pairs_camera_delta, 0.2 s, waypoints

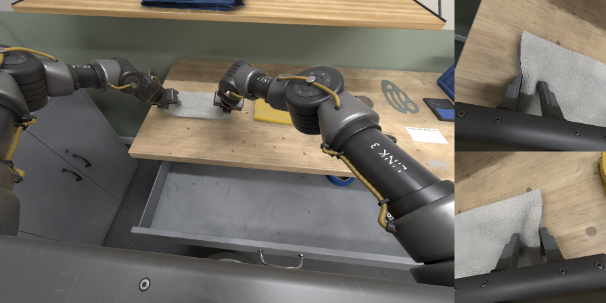R -2 -194 800, -8 -2 100, 98 19 8, 36. L -232 -212 814, 20 0 98, 98 -2 -20, 32. Base. Head 6 54. Camera 713, 0 -58 -81

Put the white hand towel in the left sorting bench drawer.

R: position x=-5 y=+1 z=+2 rotation rx=+0.1 ry=+0.0 rz=-0.1 grip=-7 | L: position x=+5 y=+1 z=+1 grip=-7 | base forward=+0 left=+0 turn_left=+0.0
